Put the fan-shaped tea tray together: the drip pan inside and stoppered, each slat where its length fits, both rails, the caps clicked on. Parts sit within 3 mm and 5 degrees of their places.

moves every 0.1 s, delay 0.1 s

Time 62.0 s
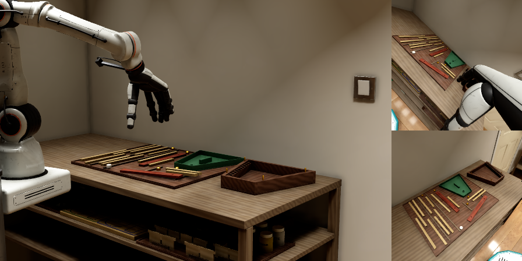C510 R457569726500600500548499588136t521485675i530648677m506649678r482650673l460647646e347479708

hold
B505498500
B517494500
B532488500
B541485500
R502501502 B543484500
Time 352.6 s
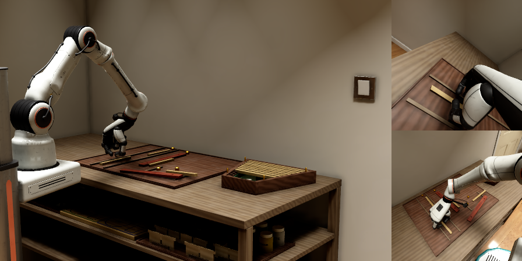C510 R410633865500600500425500566005t525548655i526586657m509562606r486557593l470555585e393501784

R502510496
R502510496
R501506498
R500503499
hold
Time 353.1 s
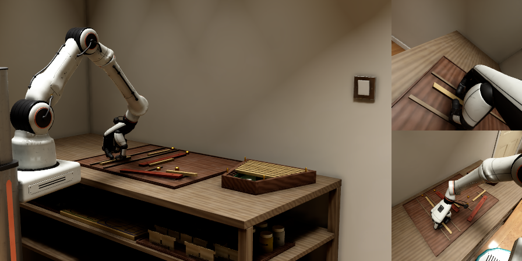C510 R411637864500600500425500566005t525548655i526586657m509562606r486557593l470555585e394503785

hold
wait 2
Rt500505500i500495500
hold
Ri500495500
Rt500503500i501495500
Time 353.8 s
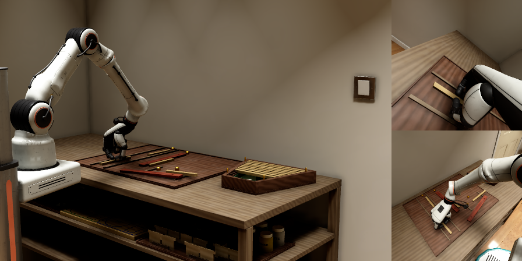C510 R411637864500600500425500566000t525552655i526582657m509562606r486557593l470555585e394503785

Rt500499499i500499499
Rt500501498i500497498m500500498r500500498l500500498
Rt500504497i500496497m500499495r500500496l501500496
Ri501496498l501501496
Rm500500495r499500496l501501496
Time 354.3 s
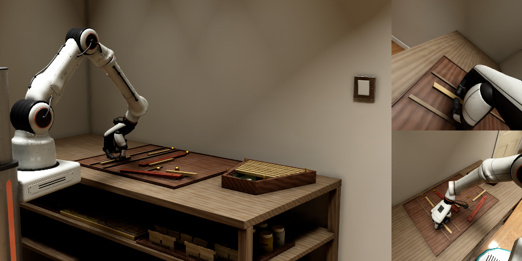C510 R411637864500600500425500566000t524551654i526581657m509561603r486557591l470555583e394503785

Rt501505498m500500495r499500496l501501496
Rr500500496
Rm500500496r500501496l500501497
Rm500500496r500501496l500501497
R500497499
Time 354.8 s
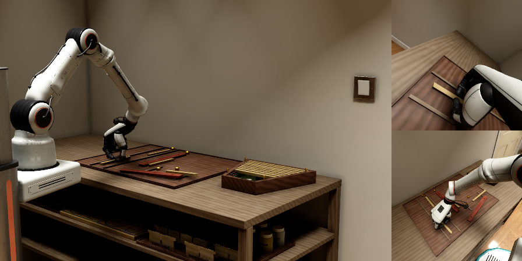C510 R411637864500600500425500566000t524551654i526581657m509561595r486558585l470557577e394503785

R500493499m500501496r500501497l500501497
R502487498
R506480495500502500500r499502498l500501498
R514474489501505500500m500502498r499502498
R525471483501508501500
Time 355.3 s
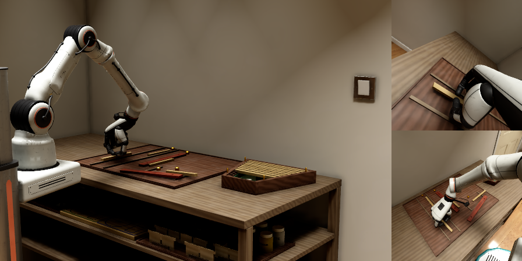C510 R413630863500600500426500568000t524551654i526581657m509562590r486559581l469559573e393501783

R534471478501510501500
R539474475500512501500
R541479472500513502500
R543485471500514501500
R544491471501514501500
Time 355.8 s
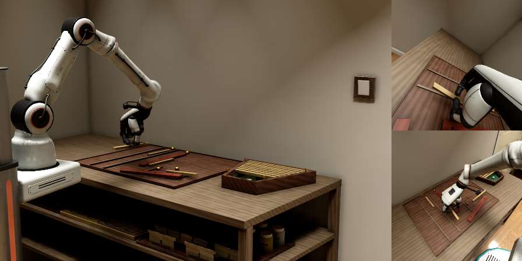C510 R433617850498600503443497582000t525551654i526581657m509564589r486560580l469559573e394494770

R543497471501514501500
R544500471500514500500
R543500471500514500500
R543499471501514500500
R543500471501514499500
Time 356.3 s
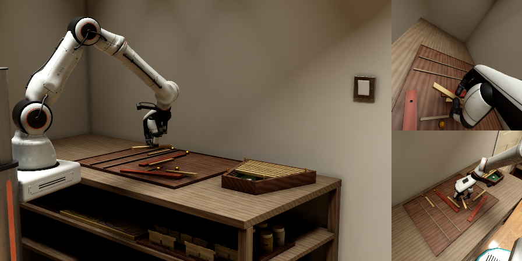C510 R457616835497600506467494594000t525551654i526581657m509564589r486560580l469559573e401494761

R543500472501514499500
R543500472501514499500
R543499471501514500500
R543499471501514500500
R543499472501514499500
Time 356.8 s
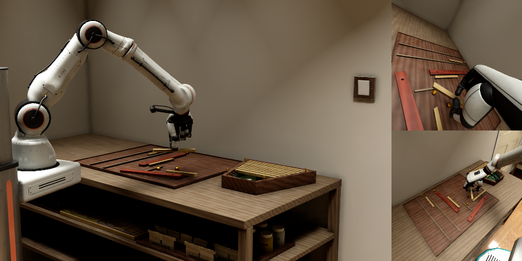C510 R481616819498600509493491599000t525551654i526581657m509564589r486560580l469559573e408497754

R542500472501514498500
R543500471501514498500
R542500472501514499500
R542499473501515499500
R543499472501515498500
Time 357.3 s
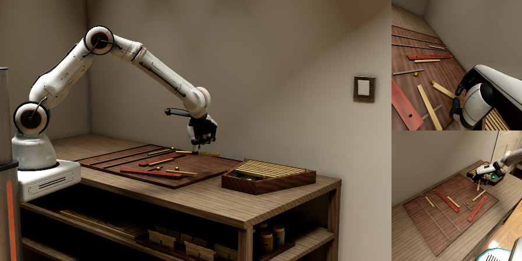C510 R505616804500599512520488597000t525551654i526581657m509564589r486560580l469559573e416501747

R543499471501514498500
R542499472501514498500
R543499472501515498500
R543499473501515498500
R543499473501514498500
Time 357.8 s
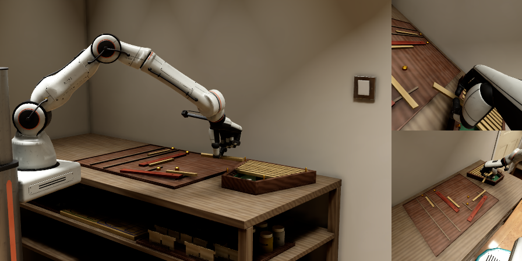C510 R529616788504599514545486588000t525551654i526581657m509564589r486560580l469559573e424508741

R543499473500514497500
R541501473500514497500
R538503476501513497500
R530508481501511498500
R520514487500507498500
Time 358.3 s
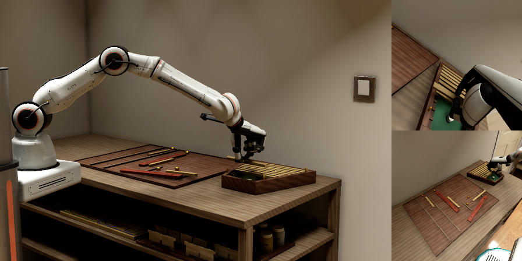C510 R552617773509599514565483574000t525551654i526581657m509564589r486560580l469559573e432518736

R510515494499504498500
R504511499
R500505502
hold
R498500501500500499500
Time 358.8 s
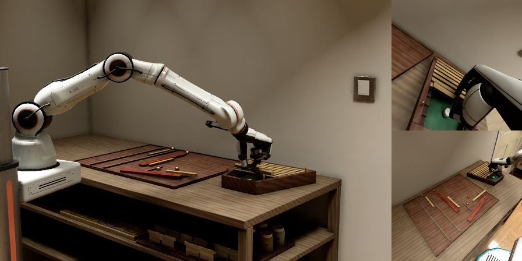C510 R556623770511599513569483570000t525551654i526581657m509564589r486560580l469559573e435524735

R499499500
hold
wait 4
R498498501
hold
hold
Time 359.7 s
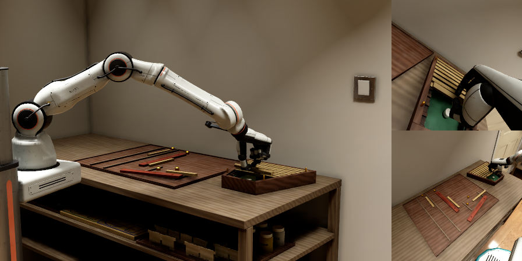C510 R556623771511598513569482570000t525551654i526581657m509564589r486560580l469559573e435524735

hold
R498502500500499500500
R497505500500498500500
R497508500
R498509500500499499500
R498507500
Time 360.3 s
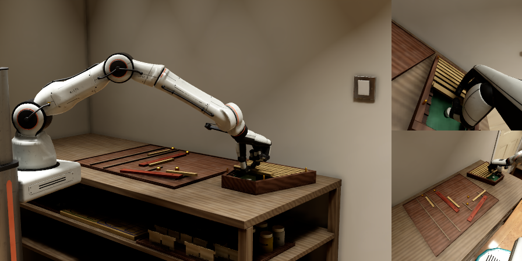C510 R555625771511598514568483571000t525551654i526581657m509564589r486560580l469559573e436525735

R499503499
Rt502505499i501495498r500501499
hold
R499500500
hold
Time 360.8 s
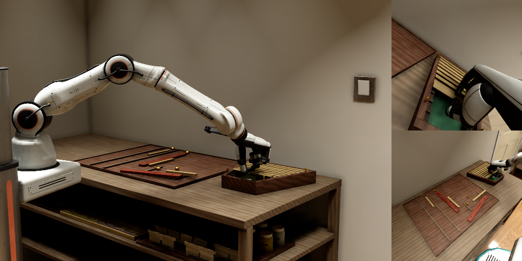C510 R555628771512598513567482572000t525551655i526580656m509564589r486561579l469559573e436526735

hold
hold
R499499498500501501500
R498499497
hold
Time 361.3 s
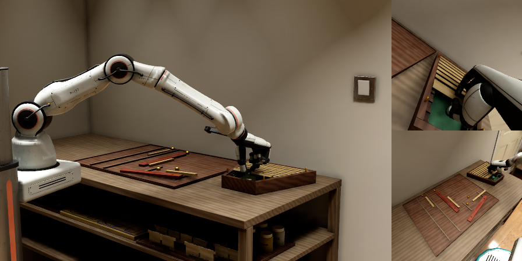C510 R555628770511598513568483572000t525551656i527580656m509564589r486561579l469559572e436526735

R498499498
R498499498
R497500498
hold
R499500500
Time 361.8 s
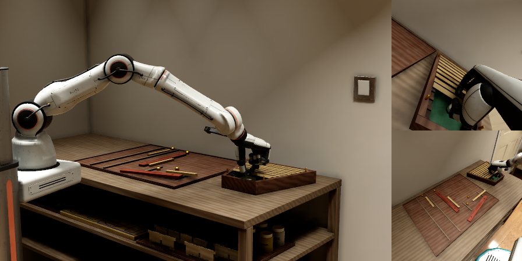C510 R555628770511598513568483571000t525551656i526580656m509564589r486561579l469559572e436525735

hold
R499500500
R499500500
hold
R499500500
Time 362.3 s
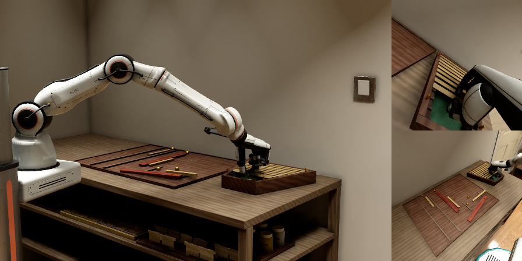C510 R555629770511598513568483571000t526551656i526580657m509564589r486561579l469559572e436526735

hold
Rt501506497i500497499
hold
hold
R499499500t500503499i500498499
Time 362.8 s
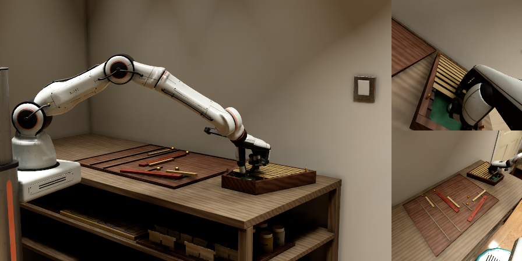C510 R555629770511598513568483571000t525551655i526581657m509564589r486561579l469559572e436526735

Rt500499500i500499499
Rt500498500i500500499
Rt500497500i500502499
Rt500497500i500503500
Rt500497500i500503500
